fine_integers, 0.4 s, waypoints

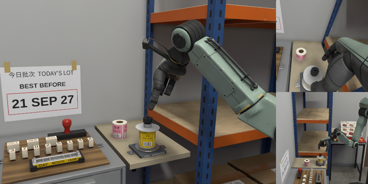R 485 378 1067, 11 31 -95, 97 -26 3, 50, tips 19 9 148, 20 103 150, 8 52 89, -14 48 79. Base. Camera -319 548 1270, 97 -14 -21, -14 -99 2
48464,37761,106664,-23206,-17949,-4102,5002,1920,864,14843,1952,10305,14983,778,5246,8916,-1373,4838,7898,0,0,0

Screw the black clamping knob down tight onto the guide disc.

45067,36638,108264,-22736,-15413,-6774,5263,1930,785,14839,1903,10492,14972,787,5253,8919,-1372,4840,7948,15,0,-3
